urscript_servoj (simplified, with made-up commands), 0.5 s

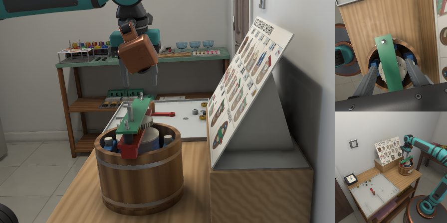R joints -14 -9 97 7 93 87, 538 145 1077, -4 12 -99, 96 29 0, 58. Camera 930 -628 1284, -37 87 -32, 93 37 -7
servoj([-0.2418, -0.1569, 1.6891, 0.1218, 1.6152, 1.5209])
rq_move(120)

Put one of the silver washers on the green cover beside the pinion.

servoj([-0.5404, -0.0956, 1.7115, 0.0856, 1.4990, 1.7918])
